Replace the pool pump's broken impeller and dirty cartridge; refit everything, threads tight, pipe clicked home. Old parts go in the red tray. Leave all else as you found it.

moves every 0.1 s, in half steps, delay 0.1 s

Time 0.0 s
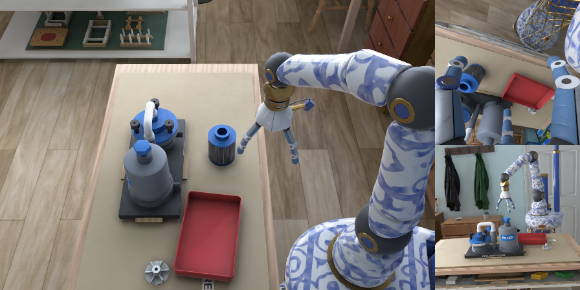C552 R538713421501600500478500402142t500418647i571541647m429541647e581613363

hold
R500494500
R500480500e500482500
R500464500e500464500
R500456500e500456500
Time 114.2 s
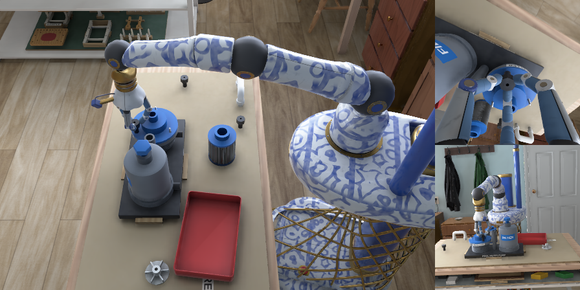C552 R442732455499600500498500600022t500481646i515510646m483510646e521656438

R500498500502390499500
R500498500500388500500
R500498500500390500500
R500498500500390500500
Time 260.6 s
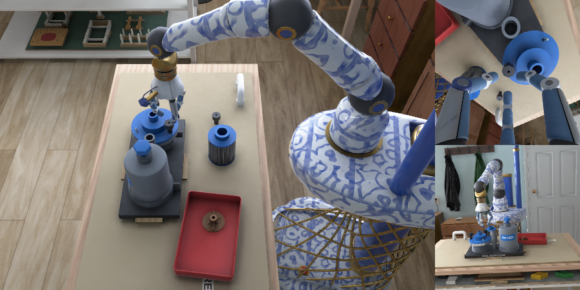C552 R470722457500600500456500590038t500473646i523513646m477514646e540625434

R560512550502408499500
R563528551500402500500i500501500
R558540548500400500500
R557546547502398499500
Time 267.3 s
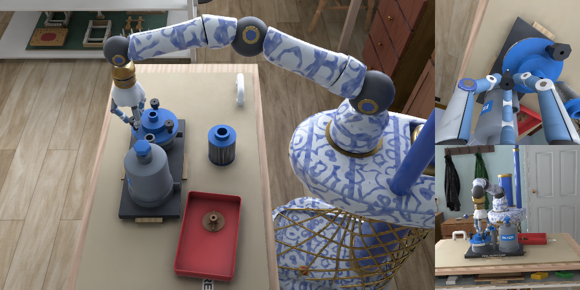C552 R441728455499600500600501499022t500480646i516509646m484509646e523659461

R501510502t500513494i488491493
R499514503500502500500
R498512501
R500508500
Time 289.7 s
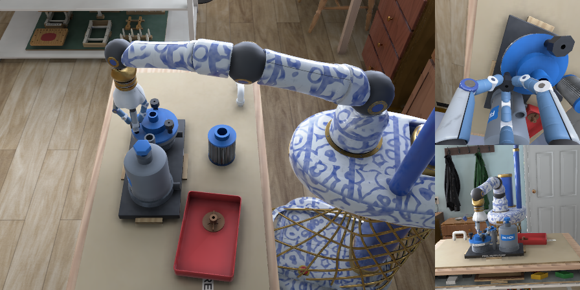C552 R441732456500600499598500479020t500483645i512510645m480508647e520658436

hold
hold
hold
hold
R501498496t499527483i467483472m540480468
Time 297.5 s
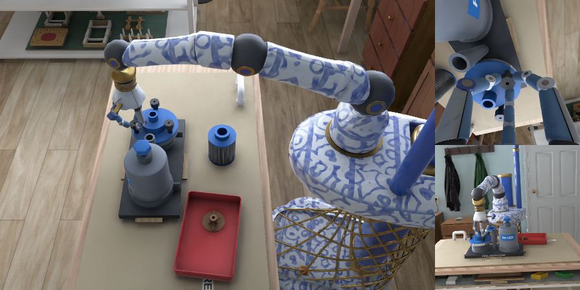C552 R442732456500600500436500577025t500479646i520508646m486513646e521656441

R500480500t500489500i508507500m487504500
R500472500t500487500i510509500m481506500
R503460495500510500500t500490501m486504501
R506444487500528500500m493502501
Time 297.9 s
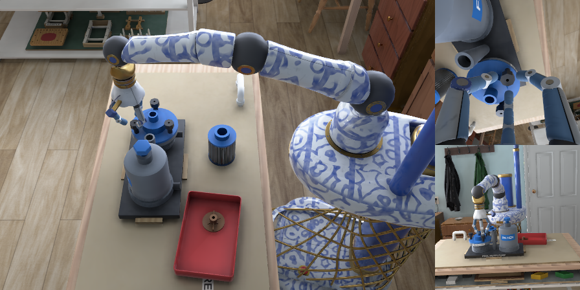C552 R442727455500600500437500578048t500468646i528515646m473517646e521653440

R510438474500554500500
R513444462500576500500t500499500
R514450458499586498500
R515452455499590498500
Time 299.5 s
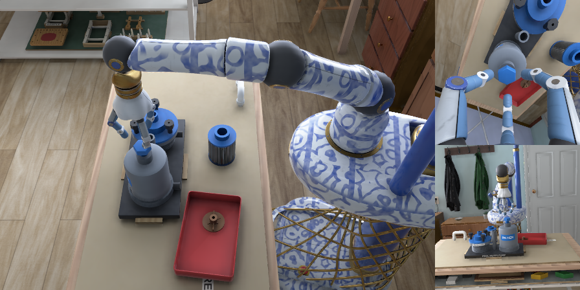C552 R454701417500600500600500494056t500464647i531517646m469518647e535641407

hold
hold
R501500502500500500500
hold
hold
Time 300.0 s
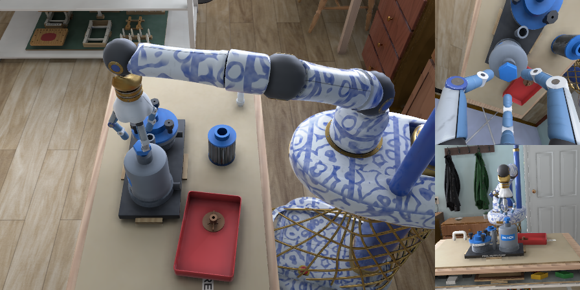C552 R454701417500600500600500492056t500464647i531517646m469518647e535641406

R501520502
R501540504
R501544502
R501538502
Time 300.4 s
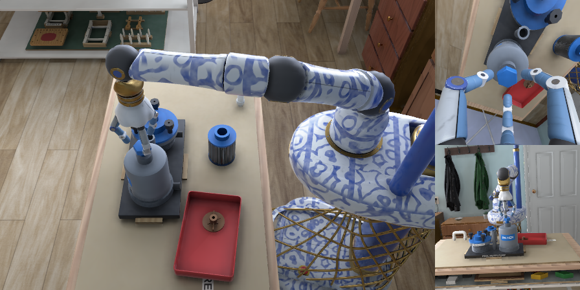C552 R454706417500600500600500492056t500464647i531517646m469518647e535642405

R501522502
R500506500
hold
hold
Rt500503500i498500501m503498500
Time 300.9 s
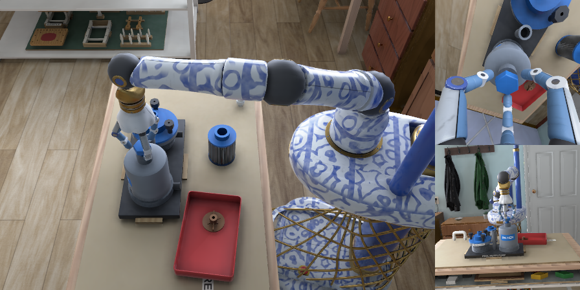C552 R454711417500600500600500492056t500464647i531517646m469518647e535643404

R502500499499498498500t500505500i496499501m505497500
Rt500505500i496498500
Rt500505500i495497500m505497500
Rt500505500i495497500m505497500
Rt500505500m505497500
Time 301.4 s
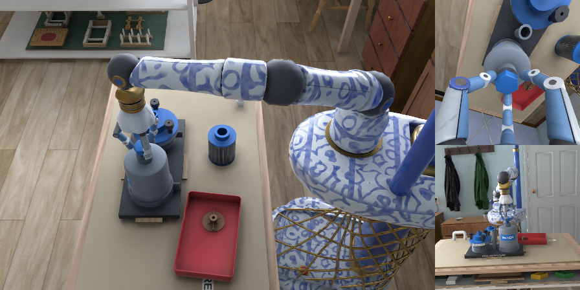C552 R455711417501600500600499493046t500470647i527516647m474516647e535644404

Rt500499500i495497500m500499500
R501500502500494500500t500499499i498499499m500500499
R500500500501470502500t500513495i486492494m516490493
R500500500501440502500t500526489i473484484m531483483
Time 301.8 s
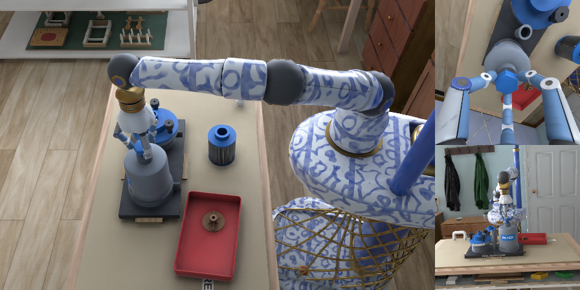C552 R455711417500600500600500498042t500470647i523514647m474515647e535643405

R500498500500412500500t500533484i465478475m540478473
R500498500500392500500i465480475m537478473
R501498502501386502500m535477474e501488510
R501496502501384502500i464481475m534476474
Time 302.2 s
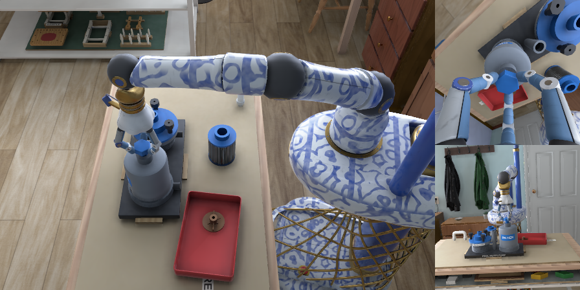C552 R454711417500600500578500563036t500474646i523512646m478515646e535640407

R501496502500384500500t500530484i464482475m534476475
R501496502500384500500
R500496500500384500500
R501496502500386500500
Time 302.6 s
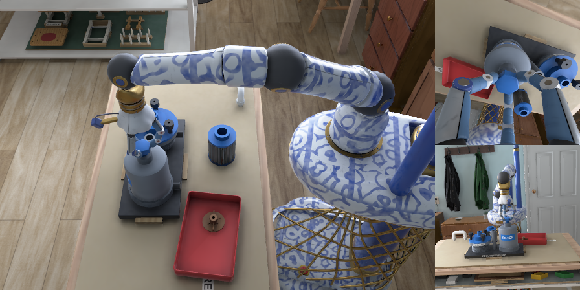C552 R454711417500600500501500600036t500474646i523512646m478515646e535638411

R503496501501386502500e502488512
R503496501501384502500
R502496499500384500500
R501496502500386500500i463482475m533475475
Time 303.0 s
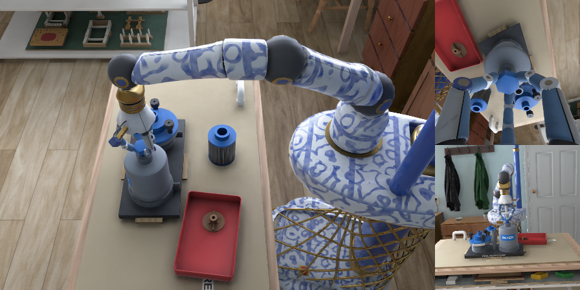C552 R454711417500600500431500572036t500474646i523512646m479515646e535636414

R503496501500384500500
R503496501500384500500
R503496501500386500500
R503496501501386502500e501492515
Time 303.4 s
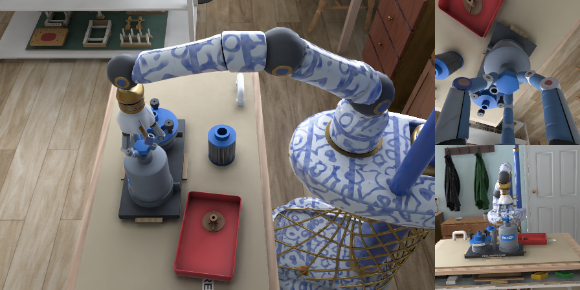C552 R454711417501600500400501493036t500474646i523512646m478515646e535635419

R503496501500384500500
R503496501500384500500
R501496502500388500500m533474474
R501494502500386500500
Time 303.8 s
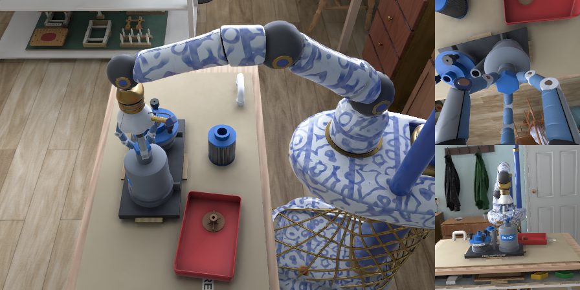C552 R454711417500600500451500413036t500474646i522513646m478515646e534634424

R501494502500386500500
R501494502498384501500e501496515
R501494502499384503500
R501494502501384502500
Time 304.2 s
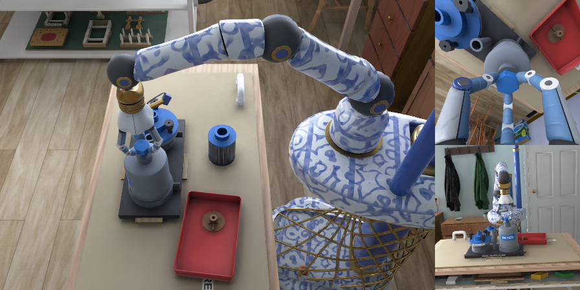C552 R454711417501600500525500403036t500474646i522513646m478514646e534633426

R501494502500386500500i463482474
R501494502500386500500
R501494502501386502500
R501496502500390500500
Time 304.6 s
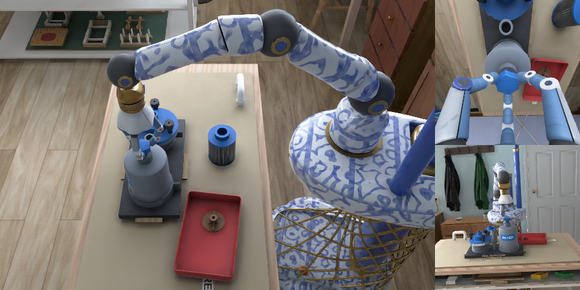C552 R454711417500600500595500468036t500474646i522513646m477514646e533633432

R502498499500416500500e491510543
R502498499500442500500e484522575
R504498499499454498500e477542590
R501496502500470500500e481540569
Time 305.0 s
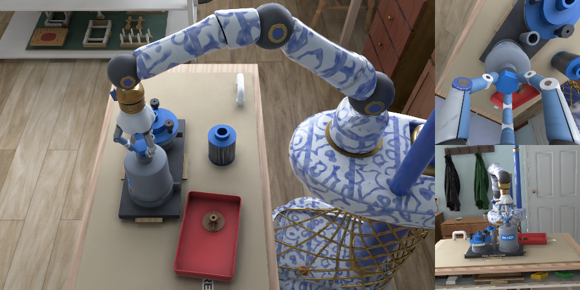C552 R454711417501600500596499527036t500474646i521513646m477513646e530638446

R501496502498486501500
Ri465482475m535475474
hold
Rt500528486i467482477m535477476
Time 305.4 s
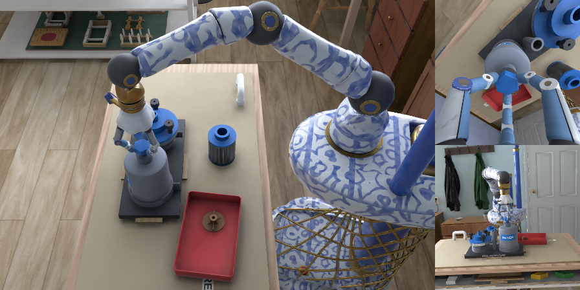C552 R454710417500600500593500536036t500474646i521513646m476513646e528641450

R502496499500502500500t500514494i482491491m518487491
Rt500499500i499500500m500499500
R501496497500502500500i500501500m499500500
Rt500499500i501501500m499500500
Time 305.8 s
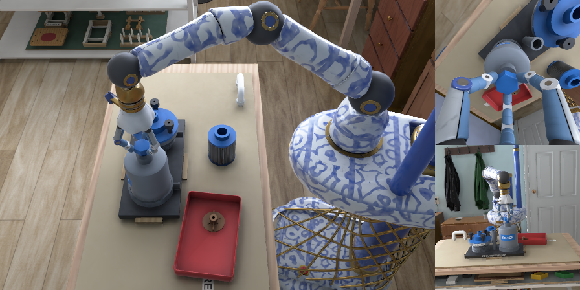C552 R454710417500600500594500535039t500472646i522514646m475514647e528641450

Rt500499499i501501499m499500499
R502498499t500498499i502501499m498501499
R502498499500520500500t500494500i506503500m496503500
R500498500500548500500
R501498502500578500500t500497501
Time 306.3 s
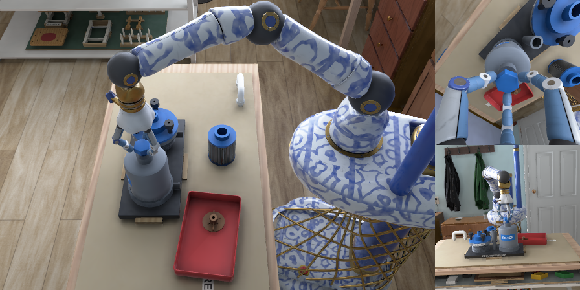C552 R454710416500600499596500529045t500469646i525516646m473515646e529640449

R500498500500600500500i502500500
R500500500500610500500i501500500
R500500500500614500500
R500498500500616500500
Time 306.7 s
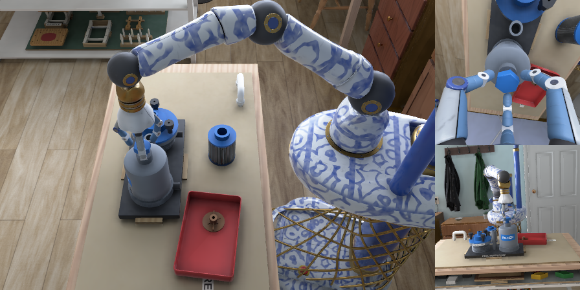C552 R454710417500600500592500460052t500466647i529517646m470517647e530638447

R500498500500614500500
R500500500499614498500
R500500500499616498500e503498489
R500500500500616500500
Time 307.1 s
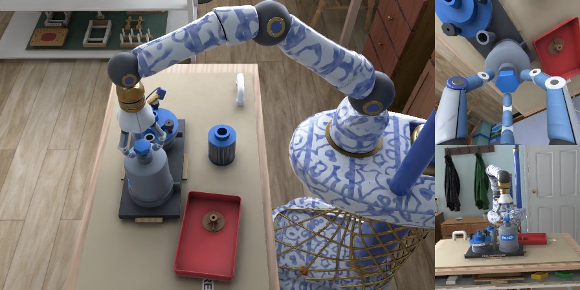C552 R454710416500600500517500401052t500466647i530517646m470517647e531636442

R502500499500616500500
R502498499500612500500
R501498502500612500500
R501500502500614500500
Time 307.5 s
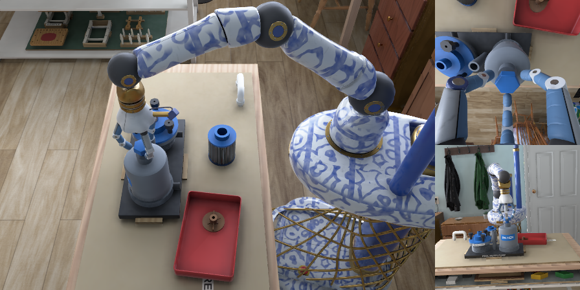C552 R454710416500600500443500418052t500466647i530517646m470517647e532634439

R500500500499616498500
R500500500498616501500
R500500500500614500500
R500498500500614500500
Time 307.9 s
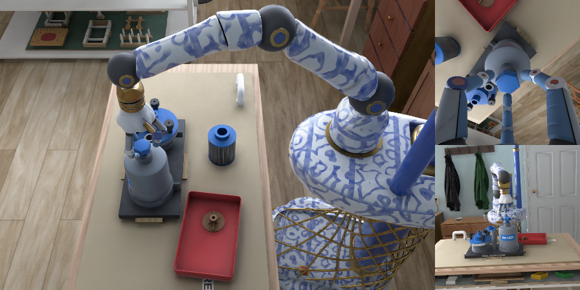C552 R454710417500600500400500502052t500466647i530517646m470517647e533633434

R500500500500616500500
R501500502500614500500
R501498502500614500500
R500500500500614500500
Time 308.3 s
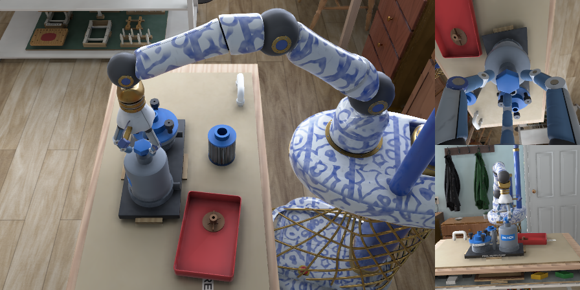C552 R454710417500600500430500571052t500466647i530517646m470517647e534633430

R500500500500616500500
R500500500500614500500
R500500500500614500500
R500500500500616500500
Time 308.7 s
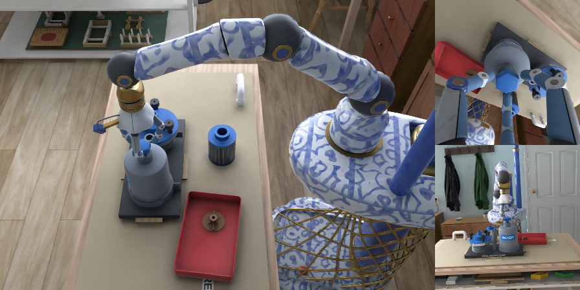C552 R454710417500600500509500600052t500466647i530517646m470517647e534633426

R500498500500616500500
R502498499500614500500
R502500499500614500500
R500502500500594500500
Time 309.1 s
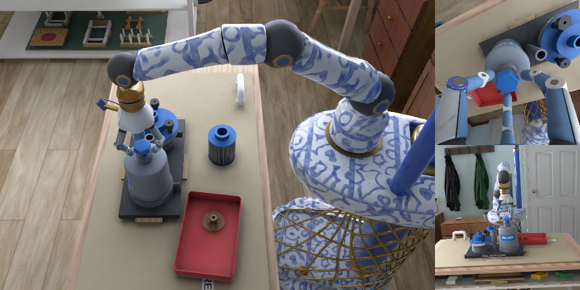C552 R454710417500600500583500555052t500466647i530517646m470517647e535633422

R501502502499566498500e501514466
R503504501499548498500e501532432
R499500498500538500500e500544422
R497494497501520502500
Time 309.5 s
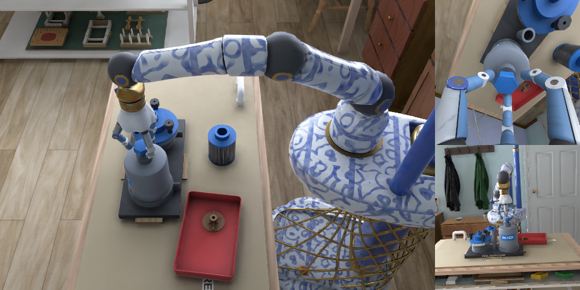C552 R455711417501600500600499502052t500466647i530517646m470517647e535637413

R498496501e501510483
hold
hold
Rt500504500i497498500m504498500
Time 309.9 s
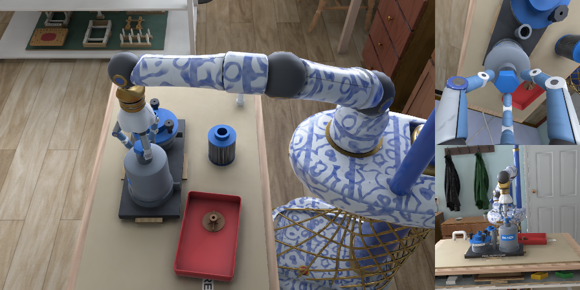C552 R455710417500600500600500493052t500466647i530517646m470517647e535641406

R501500502500498500500t500505500i496498500m505497500
Rt500505500i496498500
Rt500505500i496498500m505497500
Rt500505500i496498500m505497500
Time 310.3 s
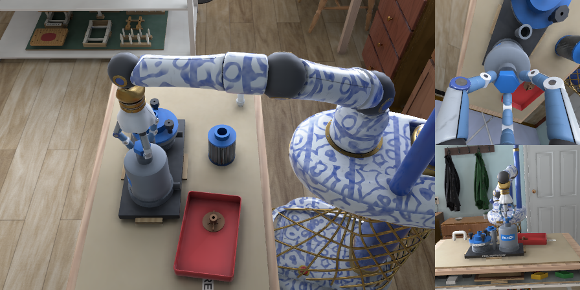C552 R455710417500600500600500494044t500470647i526516646m474515647e535641406

R500500500500496500500t500505500i496498500m505497500
R500500500500470500500t500499500i496497500m505497500
R501500502500438500500i496497500m500500499
R501500502500412500500t500502499i500499500m503499499
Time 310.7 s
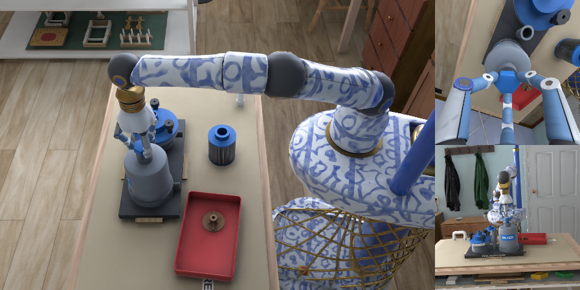C552 R454710417500600500600500503036t500473647i523514646m478513648e535641407

R500500500501394502500t500511497i491494496m513494495
R500498500501386502500t500519493i482489490m522488489
R500498500500384500500t500523490i475485485m528485484
R500498500500384500500m526485484
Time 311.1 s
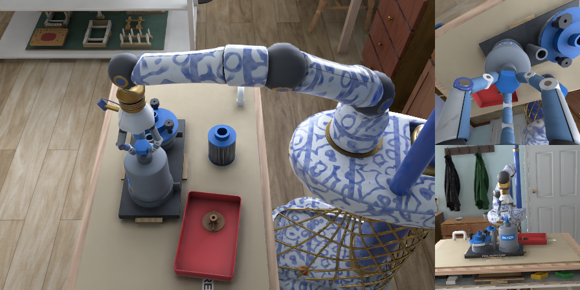C552 R455710417500600500570500571034t500474647i521513646m479512647e535638410

R500498500501386502500t500521490
R500498500501386502500e500492513
R500498500500386500500
R500498500500384500500
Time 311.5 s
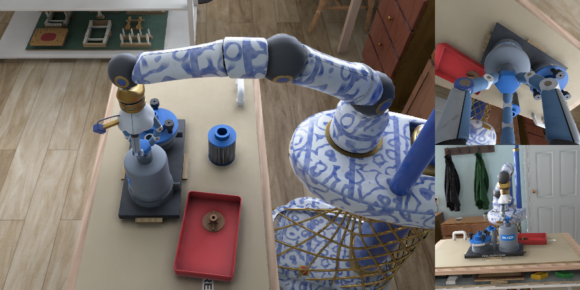C552 R454710417500600500490500599033t500475646i521513646m480512646e535636414

R500496500500384500500
R502496499500388500500
R502496499498386501500
R502496499498384501500
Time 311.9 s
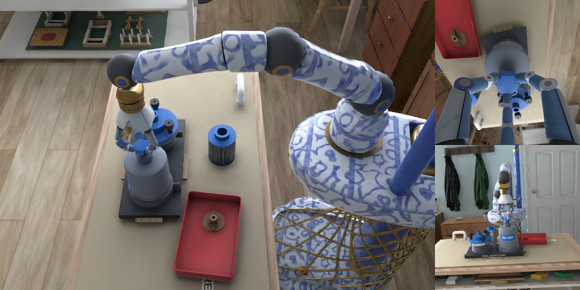C552 R454710417500600500417500556033t500475646i521513646m480512647e535635418

R502496499501386502500
R502496499501386502500
R502496499500386500500e498500513
R502496499500386500500
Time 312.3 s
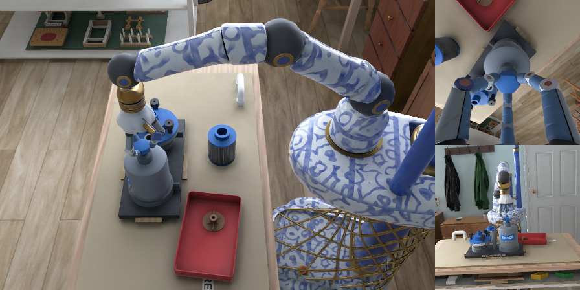C552 R454710417500600500404500471033t500476646i521513646m479512647e535633423

R502496499500386500500
R502496499500384500500
R502496499500386500500
R502496499500386500500
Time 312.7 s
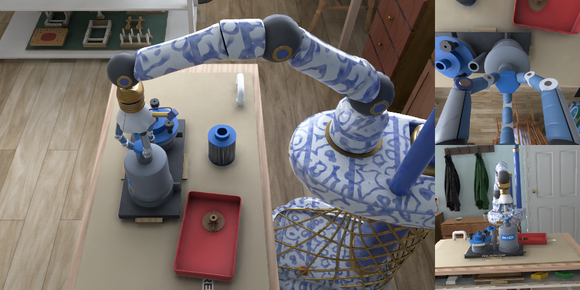C552 R454710417500600500461500408033t500475646i521513646m479512647e534633427

R503496501500386500500
R503496501500386500500
R503496501500384500500
R503496501501384502500
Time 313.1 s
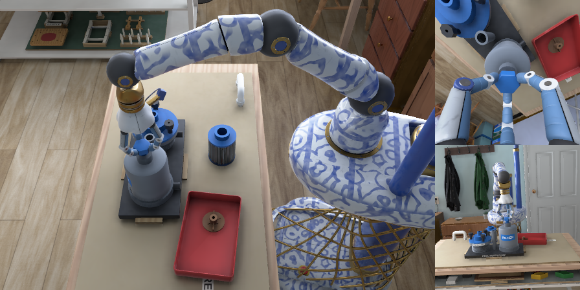C552 R454710416501600500546500411033t500475646i521513646m479512647e533633431

R503496501501386502500
R502496499500386500500t500520491i475486486e498502513
R501496502500390500500
R503496501500416500500e495504523
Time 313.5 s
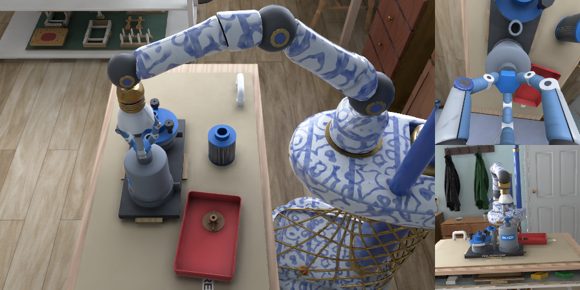C552 R454710416500600500599500489033t500475646i521513646m479512647e533634436

R502498499500442500500e487518551
R502500499500454500500t500518492i478488488m524487487e477540579
R501496502500468500500t500515493i481490490m521489489e480540568
hold
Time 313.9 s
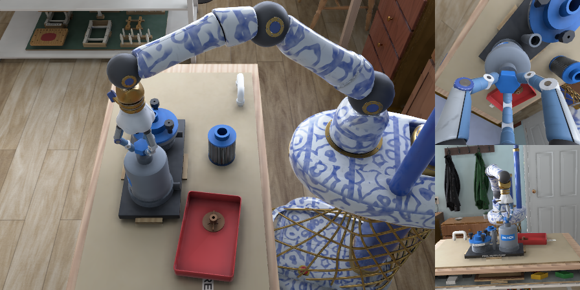C552 R454710416500600500595500530033t500475646i521513646m479512646e530638446

Rt500515494
Rt500517493i479488489m524487487
Rt500514494i482490491m520489489
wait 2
R501496502
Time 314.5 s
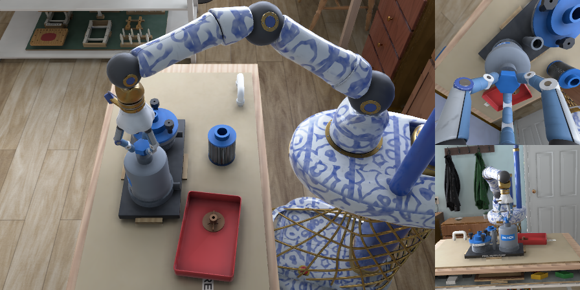C552 R454710416500600500593500536033t500475646i520513646m479512647e528641450

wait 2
Rt500511496i487492494m516492493
R501496502500502500500t500503499i496498499m505498499
Rt500499500i501500500m499500500
Rt500499500i501501500m499501500
R500496500t500498499i501501499m499501499
R502496499500506500500i502501499m499501499
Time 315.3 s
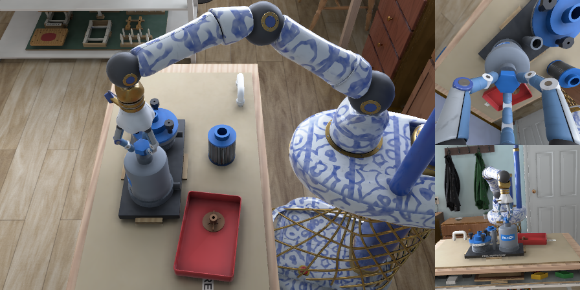C552 R454710417500600500594500535037t500473647i522514647m477513647e528641450

R502498499500530500500t500494500i506503500m494504499
R500500500500560500500t500494501
R500500500500588500500i505502501m495503500
R500498500500606500500t500498500
